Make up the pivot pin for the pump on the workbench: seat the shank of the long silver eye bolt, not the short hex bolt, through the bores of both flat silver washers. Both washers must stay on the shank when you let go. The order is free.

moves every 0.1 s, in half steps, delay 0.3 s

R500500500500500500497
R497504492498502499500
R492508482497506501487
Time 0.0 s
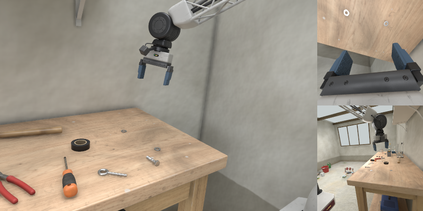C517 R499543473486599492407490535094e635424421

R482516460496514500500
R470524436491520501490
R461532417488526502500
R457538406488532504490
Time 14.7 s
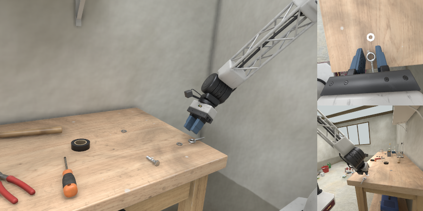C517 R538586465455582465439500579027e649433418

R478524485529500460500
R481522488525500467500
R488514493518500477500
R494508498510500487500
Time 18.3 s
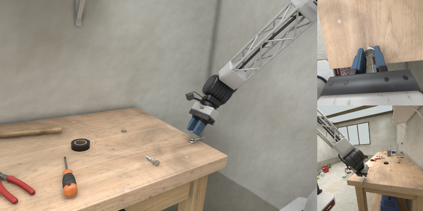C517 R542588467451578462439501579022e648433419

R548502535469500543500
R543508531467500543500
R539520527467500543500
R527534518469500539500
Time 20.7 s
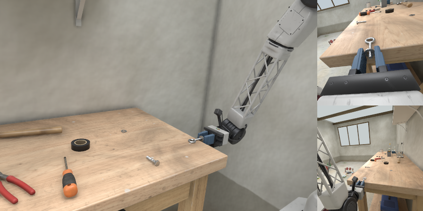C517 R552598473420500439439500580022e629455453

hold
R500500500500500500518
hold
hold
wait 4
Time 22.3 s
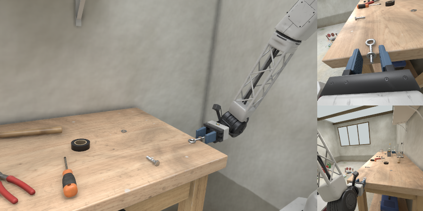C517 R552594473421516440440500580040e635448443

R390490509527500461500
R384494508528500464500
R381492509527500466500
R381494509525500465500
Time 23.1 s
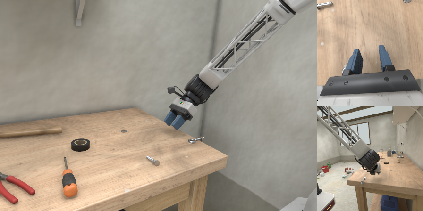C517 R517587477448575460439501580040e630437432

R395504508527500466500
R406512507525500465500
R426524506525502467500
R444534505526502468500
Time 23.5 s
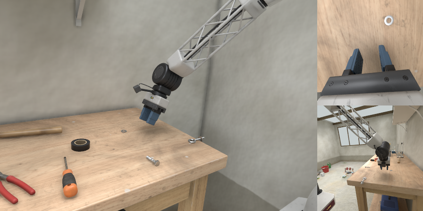C517 R493585478468592476439500579040e612436436

R464534503521500474500
R480526502514500482500
R491512501
R497504501503500497500
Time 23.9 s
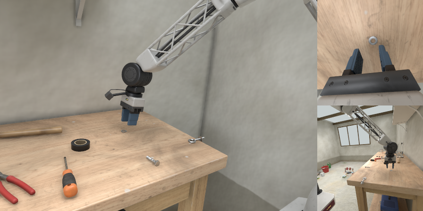C517 R476590479492599494440500580040e593441438

hold
hold
R500500500
hold
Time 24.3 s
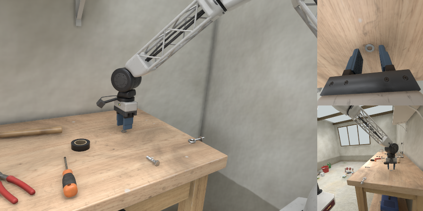C517 R473593480500600500440500580040e586444438

hold
hold
hold
hold
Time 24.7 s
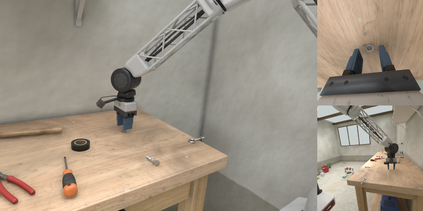C517 R473593480500600501440500580040e586444438

hold
hold
hold
R502512501
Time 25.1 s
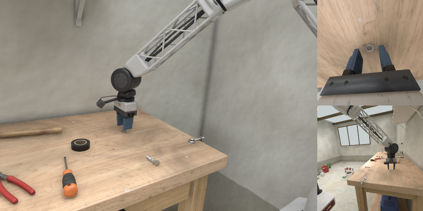C517 R473593480500600501440500580040e586444438

R503522499
R503526499
R500520500
R500514500
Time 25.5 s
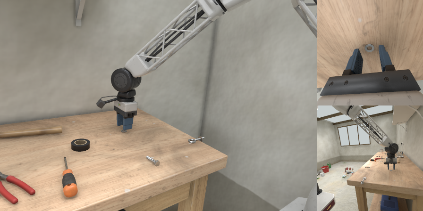C517 R473594480500600501440500580040e586444438

hold
R500502500500500500460
hold
hold
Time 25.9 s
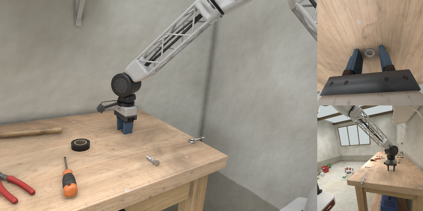C517 R474598480500600500439500580040e584445439

hold
hold
hold
hold
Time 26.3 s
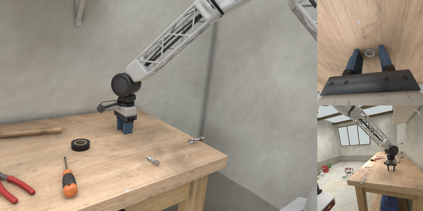C517 R474598480500600500439500580036e584445439

hold
hold
hold
hold
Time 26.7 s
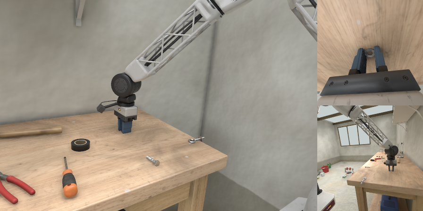C517 R474598480500600500439500580022e584445439

hold
hold
hold
hold
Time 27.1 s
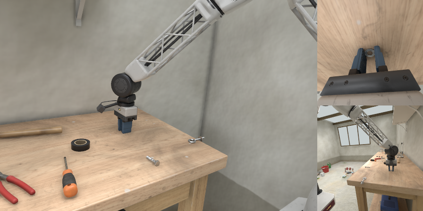C517 R474598480500600500439500580022e584445439

hold
hold
hold
R504490500497500503500
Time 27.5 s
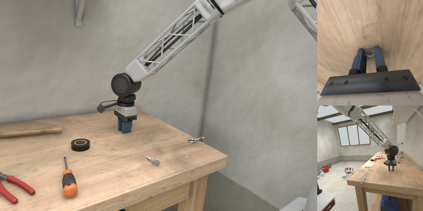C517 R474598480500600500439500580022e584445439

R512476498494500508500
R529454497487500516500
R551444493481500525500
R580456490476500531500
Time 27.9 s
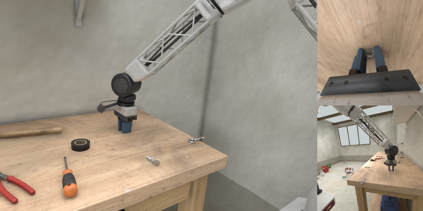C517 R474598480500600500439500580022e585445439

R600478488475500533500
R611492488475500533500
R614498487474500532500
R615500485474500532500
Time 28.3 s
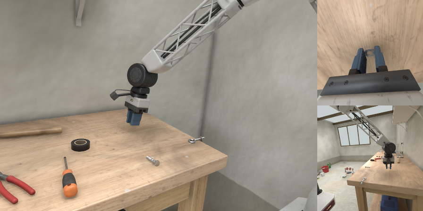C517 R484588478483598487439500580022e601438436

R615500485475500533500e596504473
R615500489475500533500e589510472
R613502493473500534500
R608502501471500538500
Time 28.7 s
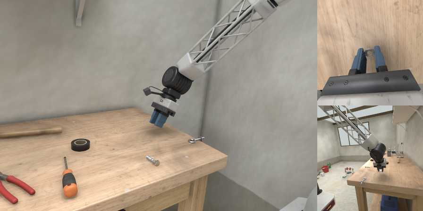C517 R508587476461587470440500580022e623434433

R602502510471500540500
R597502516470498542500
R591502520468498541500
R584508522468500541500
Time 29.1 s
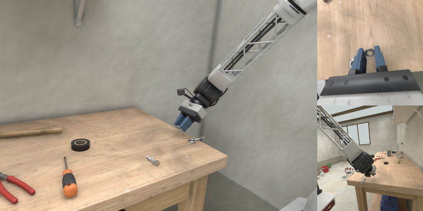C517 R531587474441568456440500580022e639437428

R575518518468500541500
R553532509471498540500
R530546500472498536500
R512544496478500528500
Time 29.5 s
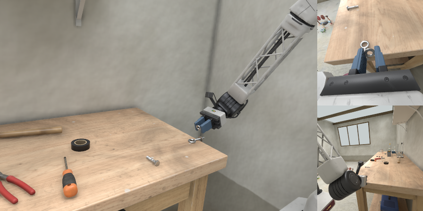C517 R551588478425536444440500580022e641442434

R504532495486500518500
R501516498494500508500
R501508498
hold
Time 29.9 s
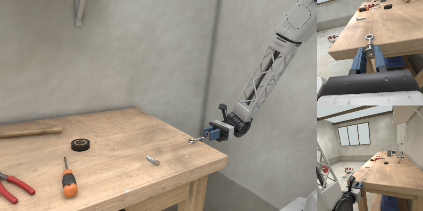C517 R559596479420505440440500580022e633452452

hold
hold
hold
hold
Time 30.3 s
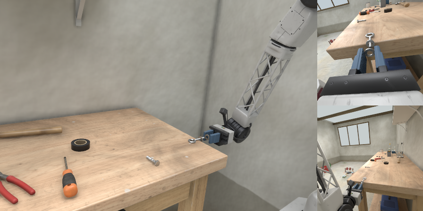C517 R559598479420500440440500580022e631454456

hold
hold
hold
hold
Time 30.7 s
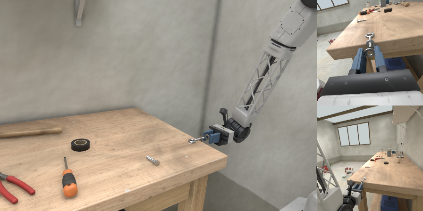C517 R559598479420500440440500580022e631454456

hold
hold
R491500496500498500500
R484500491
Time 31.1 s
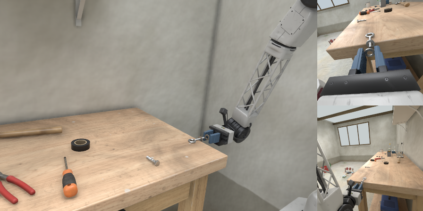C517 R559598479420500440440500580022e631454456

R481500488
R484500487
R484500487
R483500489
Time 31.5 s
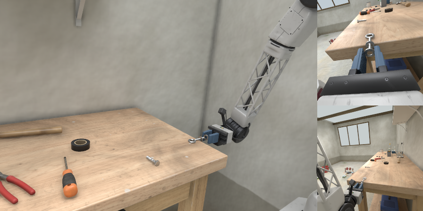C517 R557598478421500439439500579022e630454456

R485500489
R487500490
R492500492
hold
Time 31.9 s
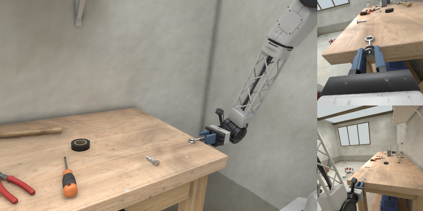C517 R554598475421500439439500579022e628454455

hold
hold
hold
hold
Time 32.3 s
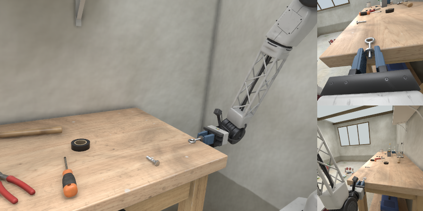C517 R552598474421500439439500579022e628454454

R500500500500498500524
hold
hold
hold
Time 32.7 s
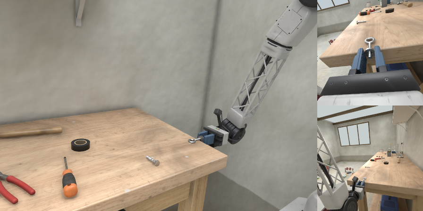C517 R552598474421500439439500579022e628454454

hold
hold
hold
R500496500502500496500
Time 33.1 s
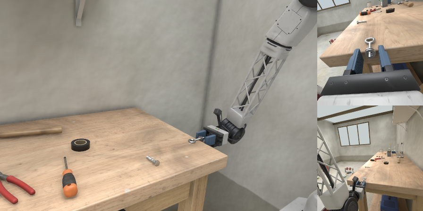C517 R552598474421500438438500579045e627454454

R500490500506498490500e518486473
R498478499517492481500
R498468499524488473500
R497464497530486465500
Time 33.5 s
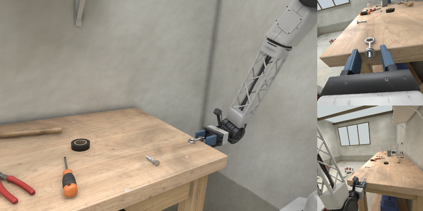C517 R552598474421501439439500579046e628454454

R494466493533486462500
R487474490538486461500
R484482487539484462500
R479490483539484464500
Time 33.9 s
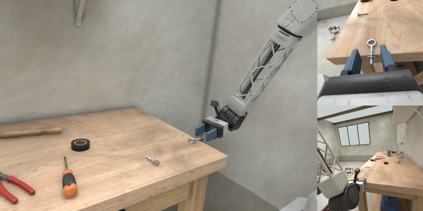C517 R552592473428525435433500574046e636446441

R476496479539484464500
R474502479541484465500
R472506478542484467500
R474512480540486471500
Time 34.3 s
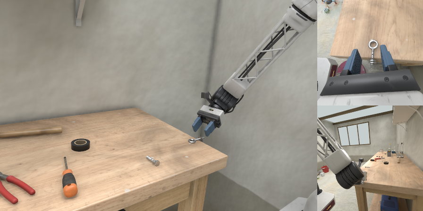C517 R548588471446559440425500566046e643438428

R477518482536488476500
R484518487527490481500
R489514491518494488500
R495508496509496495500
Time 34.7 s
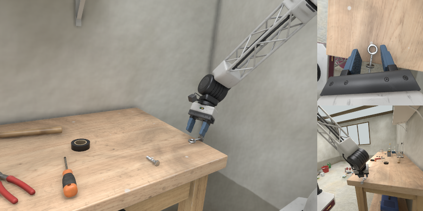C517 R543589466469585457418500558046e644434422

hold
hold
R500500500
hold
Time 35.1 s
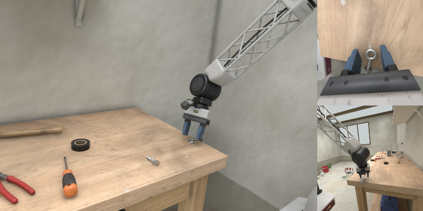C517 R540592464480593468415500553046e642433422

hold
hold
hold
hold
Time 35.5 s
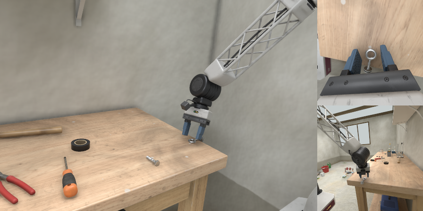C517 R540592464480593468415500553046e641433422

hold
hold
hold
R499508497
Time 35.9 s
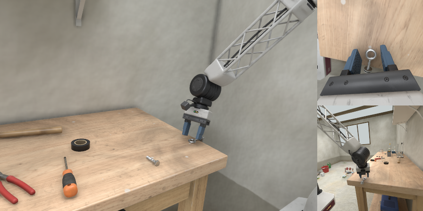C517 R540592464480593468415500553046e641433422

R498516495
R498518495
R498516495
R499510497
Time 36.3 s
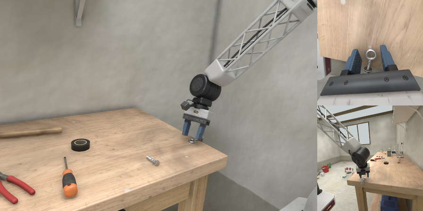C517 R540593464480593468415500553046e641433422

hold
hold
R500500500500500500460
R500500500500500500460
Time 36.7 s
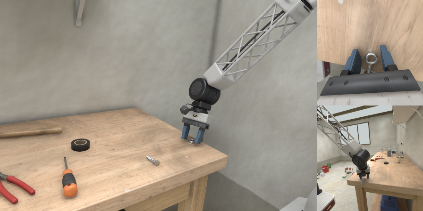C517 R540596463480593468415500553046e639434423

R500500500500500500460
R500500500500500500464
hold
hold
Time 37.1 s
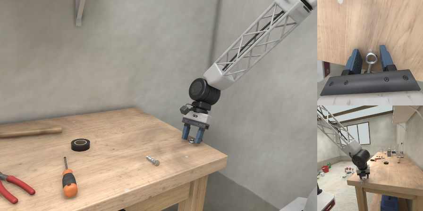C517 R540596463480593468415500553036e639434423

hold
hold
hold
hold
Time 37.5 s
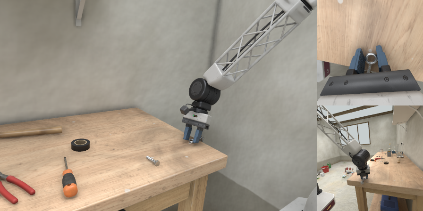C517 R540596463480593468415500553030e639434423

hold
hold
hold
hold
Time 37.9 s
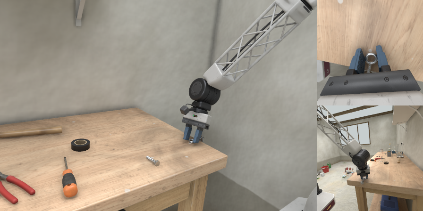C517 R540596463480593468415500553030e639434423

hold
hold
R500498500504500495500
R498496499509500489500
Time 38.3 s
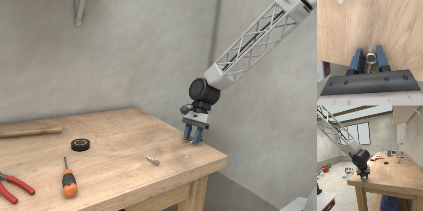C517 R540596463480593468415500553030e639434423

R496492498515500478500
R497488497524502469500
R490478492526506463500
R484468487527510461500
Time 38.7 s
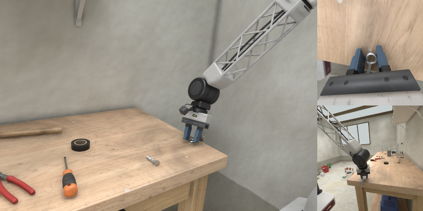C517 R540596463483594471415501553030e639433423

R478460485526514463500
R475458483525516465500
R464462472519516471500
R452472459512514477500
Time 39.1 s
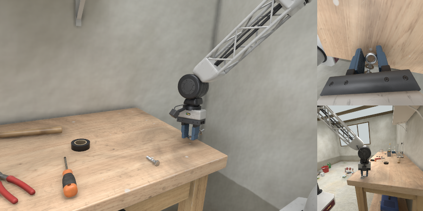C517 R538591461506599488419512558030e635431422

R431482441505514487500
R418492427502514496500
R411498418499512502500
R409500417498512504500
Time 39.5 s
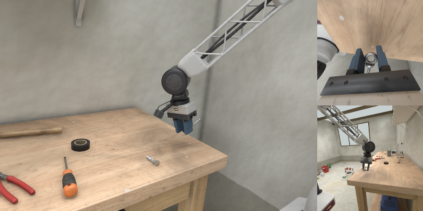C517 R531584456526596501429519568030e628430421

R406500418496512505500
R408500419496512505500
R408500419497512503500
R408498419498512504500
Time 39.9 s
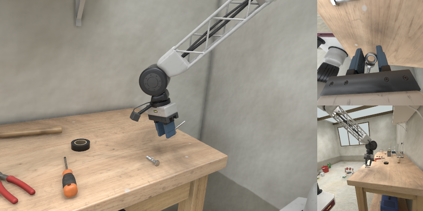C517 R513583439528596499436519574030e616432419

R406498418498512506500
R406498418498512506500
R408500419498512504500
R415502424497514507500
